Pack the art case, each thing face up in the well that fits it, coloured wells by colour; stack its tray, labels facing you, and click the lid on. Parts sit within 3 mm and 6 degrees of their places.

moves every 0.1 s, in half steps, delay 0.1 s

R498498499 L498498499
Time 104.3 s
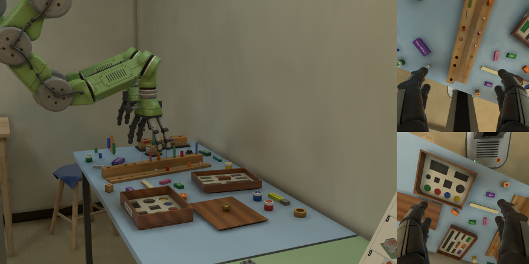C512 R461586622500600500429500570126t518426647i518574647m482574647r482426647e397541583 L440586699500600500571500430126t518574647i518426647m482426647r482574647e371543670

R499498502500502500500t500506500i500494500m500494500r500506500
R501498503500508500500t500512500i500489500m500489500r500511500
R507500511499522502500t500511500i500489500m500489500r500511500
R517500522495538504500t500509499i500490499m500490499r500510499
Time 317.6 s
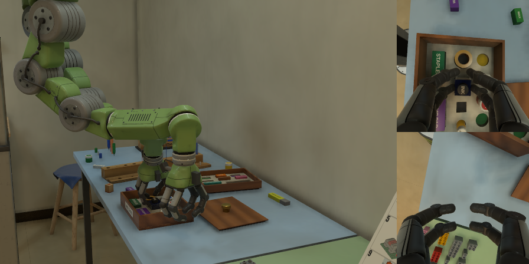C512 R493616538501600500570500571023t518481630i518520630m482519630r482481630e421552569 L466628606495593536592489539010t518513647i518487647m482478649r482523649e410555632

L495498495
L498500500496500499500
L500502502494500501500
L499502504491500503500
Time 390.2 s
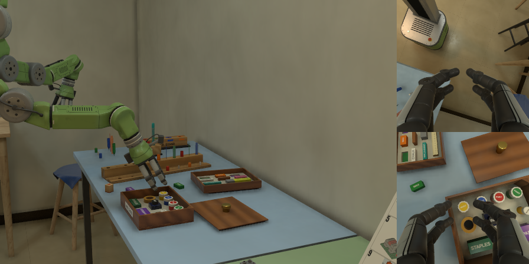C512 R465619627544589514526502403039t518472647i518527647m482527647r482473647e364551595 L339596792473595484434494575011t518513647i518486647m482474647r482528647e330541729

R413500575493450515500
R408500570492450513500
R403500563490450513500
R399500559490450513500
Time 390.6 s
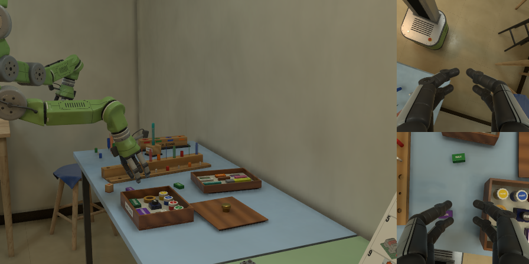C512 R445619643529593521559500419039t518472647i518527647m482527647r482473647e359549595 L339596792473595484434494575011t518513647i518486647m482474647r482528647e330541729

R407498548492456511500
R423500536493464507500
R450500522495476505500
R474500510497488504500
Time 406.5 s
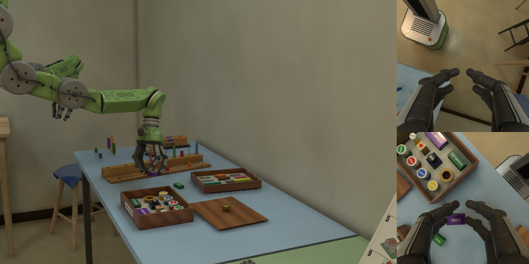C512 R464616644502593464400505508010t518487646i518513647m482510647r482460647e399546623 L339596792473595484434494575011t518513647i518486647m482474647r482528647e330541729

R562500482493434495500
R549500484495444495500
R532500489497462495500
R515500492499480496500
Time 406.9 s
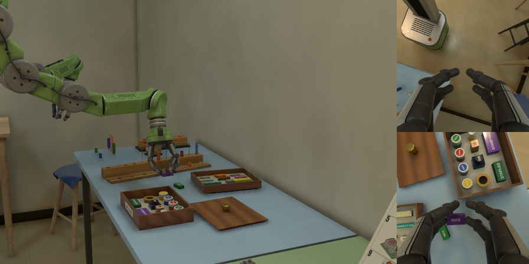C512 R473616642516592463403507475010t518487647i518513647m482510647r482460647e399549622 L339596792473595484434494575011t518513647i518486647m482474647r482528647e330541729

hold
hold
hold
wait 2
B504501500
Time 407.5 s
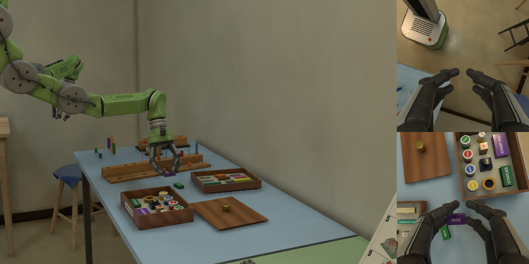C512 R474616641518591464404508472010t518487646i518513647m482510647r482460647e398550622 L339596792473595484434494575011t518513647i518486647m482474647r482528647e330541729

B511502500
B520504500
B528506500
B536507500
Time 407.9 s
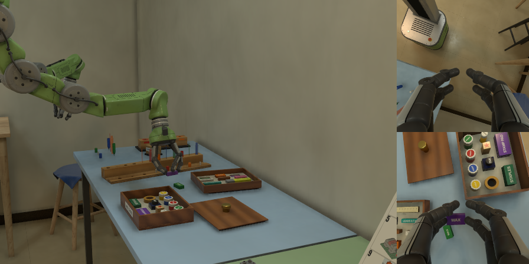C512 R478615644519591464404508472010t518487646i518513647m482510647r482460647e405549626 L343595795473595484434494574011t518513647i518486647m482474647r482528647e337541734

B541508500
B546509500
B549510499
B553511499
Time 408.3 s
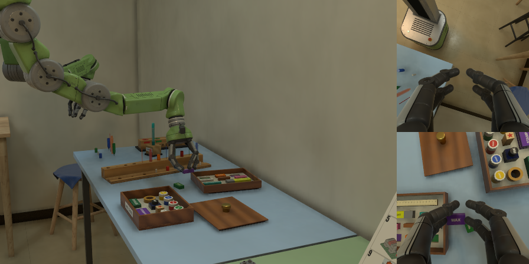C512 R494616655518591464404508472010t518487646i518513647m482510647r482460647e421550637 L360596806473595484434494575011t518513647i518486647m482474647r482528647e353541744

R498498498 B554511500
B553511500
B551510500
B549510499
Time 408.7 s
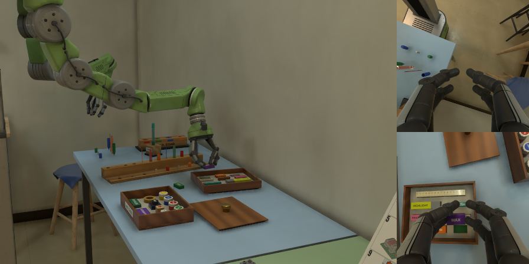C512 R516616670518591464404508472010t518487646i518513647m482510647r482460647e440550650 L382596821473595484434494575011t518513647i518486647m482474647r482528647e372541758

B546509500
B540508500
B534507500
B527505499
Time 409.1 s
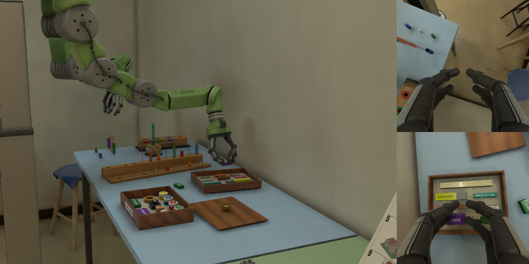C512 R530616679518591464404508472010t518487647i518513647m482510647r482460647e455550660 L395596830473595484434494575011t518513647i518486647m482474647r482528647e387541768

B519504500
B511502500
hold
hold
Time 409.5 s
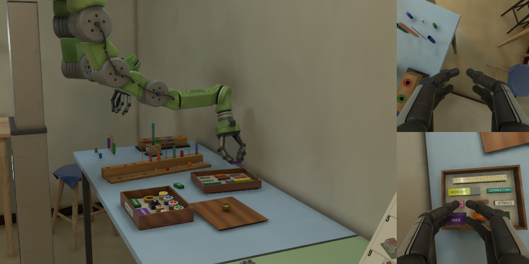C512 R536616683518591464404508472010t518487646i518513647m482510647r482460647e459550663 L401596834473595484434494575011t518513647i518486647m482474647r482528647e392541771

hold
hold
hold
hold
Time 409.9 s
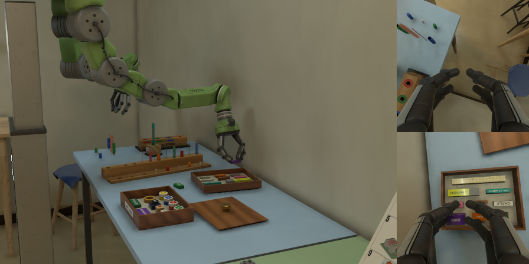C512 R535615682518591464404508472010t518487646i518513647m482510647r482460647e460550663 L401596833473595484434494575011t518513647i518486647m482474647r482528647e392541771

hold
hold
hold
hold
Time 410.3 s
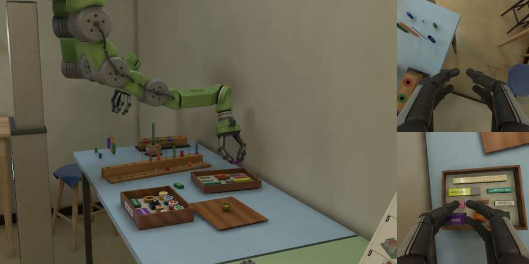C512 R536616683518591464404508472010t518487646i518513647m482510647r482460647e460550663 L401596834473595484434494575011t518513647i518486647m482474647r482528647e392541771

R500508502
R501516506
R501520504
R500518500
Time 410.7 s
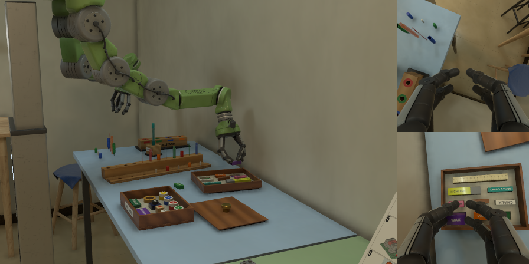C512 R536618684518591464404508472010t518487646i518513647m482510647r482460647e461549664 L401596834473595484434494575011t518513647i518486647m482474647r482528647e392541771

R498512498
hold
hold
hold
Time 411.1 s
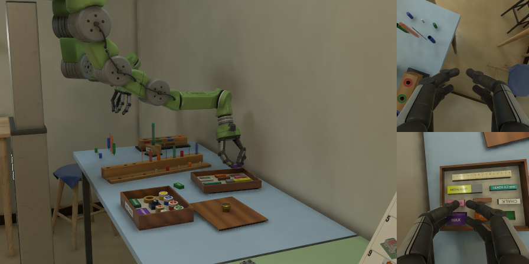C512 R536620684518591464404508472010t518487646i518513647m482510647r482460647e461549664 L401596834473595484434494575011t518513647i518486647m482474647r482528647e392541771

R498500498
hold
hold
R498504498
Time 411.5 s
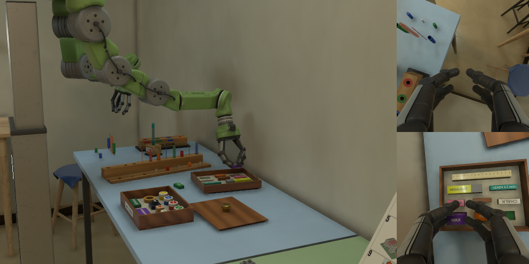C512 R536620684518591464404508472010t518487646i518513647m482510647r482460647e461549664 L401596834473595484434494575011t518513647i518486647m482474647r482528647e392541771

R498512498500502500500
R498528498500502502500
R498538500
R498532498
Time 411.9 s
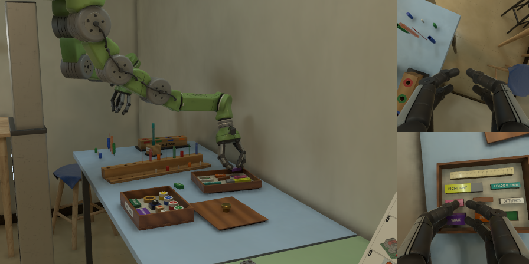C512 R536627684517591463404507473010t518487646i518513647m482510647r482460647e463548666 L401596834473595484434494575011t518513647i518486647m482474647r482528647e392541771

R498516500
R496504499
R494500499
R492500499
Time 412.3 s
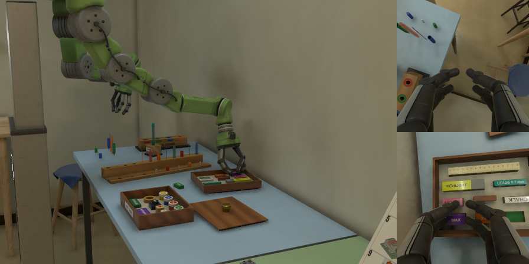C512 R535629684517591463404507473010t518487646i518513647m482510647r482460647e463549666 L401596834473595484434494575011t518513647i518486647m482474647r482528647e392541771

hold
R498500498507500507500
R501502494514500514500
R505502493516500517500
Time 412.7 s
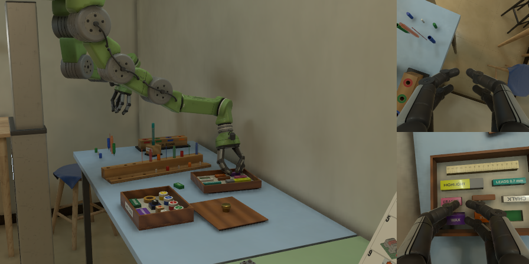C512 R535629685512594468404503473010t518487646i518513647m482510647r482459647e465548665 L401596834473595484434494575011t518513647i518486647m482474647r482528647e392541771

R506500491516500515500
R503498492
R499498496504502503500
R498498498
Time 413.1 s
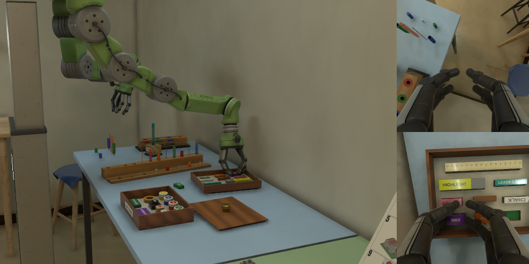C512 R536629684506596474404499474010t518487646i518513647m482510647r482459647e468546663 L401596834473595484434494575011t518513647i518486647m482474647r482528647e392541771

R498498498500500500500
Rm500504500r500493500
Rm500507500r500489500
Rm500509500r500486499
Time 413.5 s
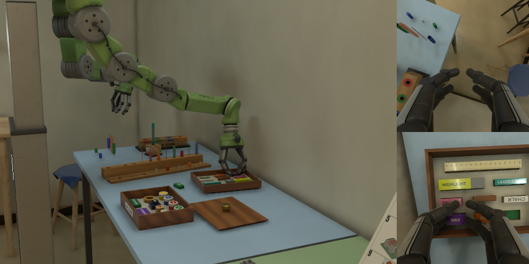C512 R536629684505596474404498474010t518487646i518513647m482512647r482455647e468546664 L401596834473595484434494575011t518513647i518486647m482474647r482528647e392541771

Rm500506500r500490499
Rm500499500r500494499
Rm500496500r500500499
Rm500494501r500505500
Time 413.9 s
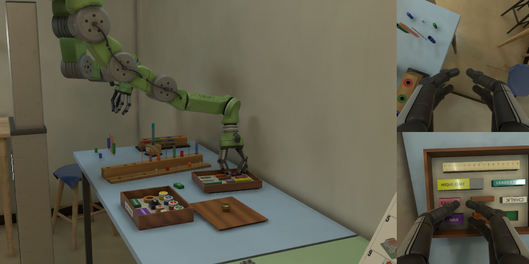C512 R536629684506596474404499474010t518487646i518513647m482515647r482449646e468546663 L401596834473595484434494575011t518513647i518486647m482474647r482528647e392541771

Rm500497500r500510500
Rm500499500r500506501
Rm500502499r500502500
Rm500502500r500499500
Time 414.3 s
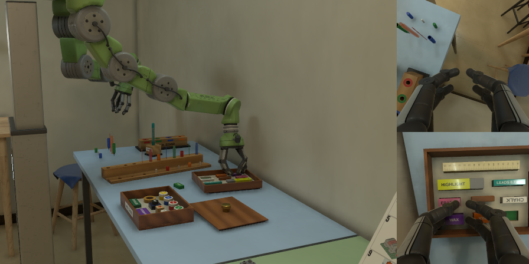C512 R536629684506596474404499474010t518487646i518513647m482512647r482455647e468546664 L401596834473595484434494575011t518513647i518486647m482474647r482528647e392541771

Rr500498500
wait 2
R498492498r500501500
R498482498r500501500
R495464495500502500500
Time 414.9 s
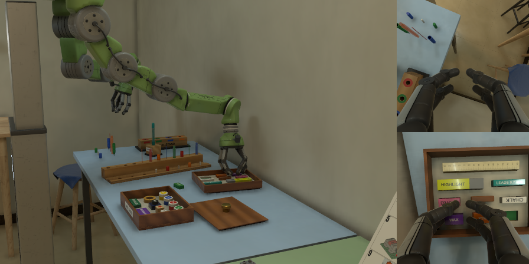C512 R536628684506596474404499474010t518487646i518513647m482514647r482454647e467546663 L401596834473595484434494575011t518513647i518486647m482474647r482528647e392541771

R489454492500506500500m500501500
R471458481500518500500
R446474469500534500500
R420488455500552500500
